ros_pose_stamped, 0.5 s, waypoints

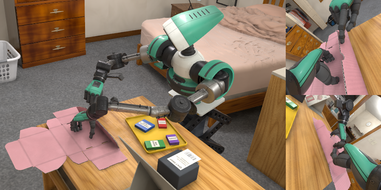R 594 -86 870, 29 10 -95, 65 71 27, 0, tips 33 78 95, 32 115 118, 5 40 64, -10 37 58, -22 37 54. L 693 27 840, 2 -4 -100, -31 95 -4, 61, tips 8 -6 123, 19 -80 125, 3 -83 125, -12 -85 122, -28 -87 109. Base. Camera 1216 1119 1717, -53 -69 -49, -82 57 7
right_pose: {position: {x: 0.5944, y: -0.0863, z: 0.8701}, orientation: {x: 0.369, y: 0.916, z: 0.102, w: 0.119}}
right_gripper: {position: 0.0000}
right_thumb: {thumb_x: 0.0331, thumb_y: 0.0775, thumb_z: 0.0947}
right_index: {index_x: 0.0321, index_y: 0.1147, index_z: 0.1184}
right_middle: {middle_x: 0.0055, middle_y: 0.0397, middle_z: 0.0638}
right_ring: {ring_x: -0.0097, ring_y: 0.0374, ring_z: 0.0584}
right_little: {little_x: -0.0217, little_y: 0.0374, little_z: 0.0542}
left_pose: {position: {x: 0.6931, y: 0.0266, z: 0.8397}, orientation: {x: -0.155, y: 0.988, z: -0.020, w: 0.009}}
left_gripper: {position: 0.0606}
left_thumb: {thumb_x: 0.0083, thumb_y: -0.0061, thumb_z: 0.1231}
left_index: {index_x: 0.0186, index_y: -0.0805, index_z: 0.1246}
left_middle: {middle_x: 0.0033, middle_y: -0.0830, middle_z: 0.1247}
left_ring: {ring_x: -0.0121, ring_y: -0.0850, ring_z: 0.1217}
left_little: {little_x: -0.0277, little_y: -0.0869, little_z: 0.1091}
base: {forward: 0.0000, left: 0.0000, turn_left: 0.000}

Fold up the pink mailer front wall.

right_pose: {position: {x: 0.6078, y: -0.0858, z: 0.8521}, orientation: {x: 0.376, y: 0.917, z: 0.080, w: 0.101}}
right_thumb: {thumb_x: 0.0333, thumb_y: 0.0780, thumb_z: 0.0953}
right_index: {index_x: 0.0217, index_y: 0.1110, index_z: 0.1214}
right_middle: {middle_x: 0.0054, middle_y: 0.0397, middle_z: 0.0637}
right_ring: {ring_x: -0.0098, ring_y: 0.0374, ring_z: 0.0583}
right_little: {little_x: -0.0215, little_y: 0.0374, little_z: 0.0541}
left_pose: {position: {x: 0.6946, y: 0.0260, z: 0.8213}, orientation: {x: -0.152, y: 0.988, z: -0.011, w: -0.001}}
left_gripper: {position: 0.0595}
left_thumb: {thumb_x: 0.0150, thumb_y: -0.0108, thumb_z: 0.1245}
left_index: {index_x: 0.0211, index_y: -0.0846, index_z: 0.1256}
left_middle: {middle_x: 0.0038, middle_y: -0.0834, middle_z: 0.1249}
left_ring: {ring_x: -0.0121, ring_y: -0.0850, ring_z: 0.1218}
base: {forward: 0.0004, left: 0.0001, turn_left: 0.000}
